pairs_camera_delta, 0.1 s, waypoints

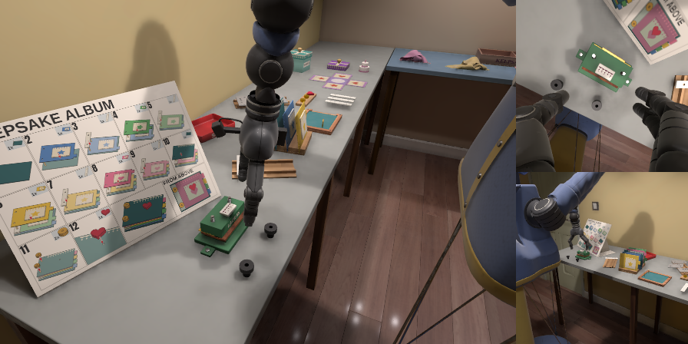R -17 43 670, -14 82 56, -2 -57 82, 113, tips 0 -69 177, 15 67 179, -15 68 178. Base. Camera 509, 1 -84 -54

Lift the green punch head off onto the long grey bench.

position x=-24 y=-2 z=+4 rotation rx=-0.8 ry=+9.0 rz=+7.2 grip=+1 thumb thumb_x=+0 thumb_y=+0 thumb_z=+0 index index_x=+0 index_y=+0 index_z=+0 middle middle_x=+0 middle_y=+0 middle_z=+0 | base forward=+1 left=+0 turn_left=+0.0
